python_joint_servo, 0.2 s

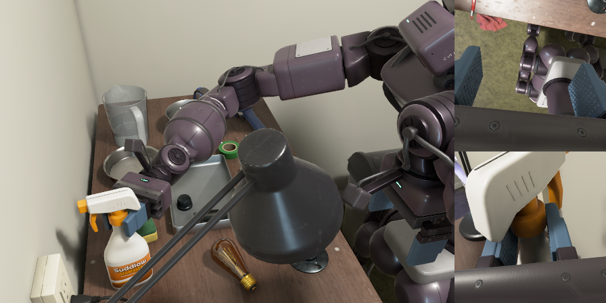R joints 105 43 -63 78 127 2 126, 907 75 157, 58 82 0, 82 -58 0, 32. L joints 87 95 -13 142 117 -105 77, 502 265 248, 0 0 -100, 0 -100 0, 94. Torso joints 61. Camera 827 612 681, -17 -79 -59, -98 21 0
right.servo_j([1.840, 0.755, -1.105, 1.367, 2.221, 0.040, 2.196])
right.gripper.move(0.032)
left.servo_j([1.510, 1.652, -0.219, 2.470, 2.046, -1.836, 1.336])
left.gripper.move(0.094)
torso.move(0.061)

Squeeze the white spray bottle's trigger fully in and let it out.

right.servo_j([1.833, 0.751, -1.097, 1.365, 2.216, 0.037, 2.193])
right.gripper.move(0.072)
left.servo_j([1.511, 1.652, -0.219, 2.469, 2.046, -1.837, 1.335])
